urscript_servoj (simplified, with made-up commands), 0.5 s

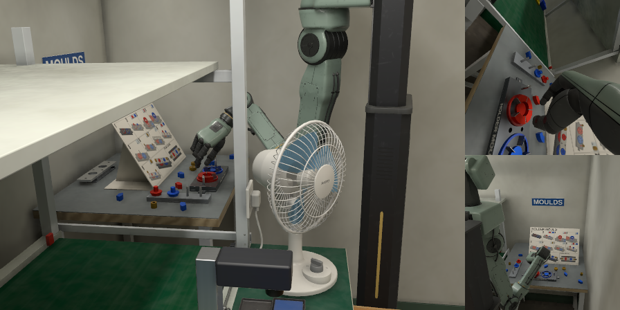R joints 28 3 127 48 -104 -84, 508 -55 881, 45 -6 -89, 31 95 9, 17, tips 20 31 149, 20 81 150, 8 53 86, -13 49 78. Torso joints 581. Base. Camera -149 1437 1371, 33 -90 -27, -94 -33 -3
servoj([0.4919, 0.0551, 2.2213, 0.8309, -1.8223, -1.4743])
rq_move(217)
set_thumb([0.020, 0.031, 0.149])
set_index([0.020, 0.081, 0.150])
set_middle([0.008, 0.053, 0.086])
set_ring([-0.013, 0.049, 0.078])
set_torso([0.581])
set_base([0.000, 0.000, 0.0000])

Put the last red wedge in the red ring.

servoj([0.2809, 0.2091, 2.0457, 0.6439, -1.8103, -0.9551])
rq_move(220)
set_thumb([0.020, 0.032, 0.149])
set_middle([0.008, 0.053, 0.090])
set_ring([-0.013, 0.049, 0.080])
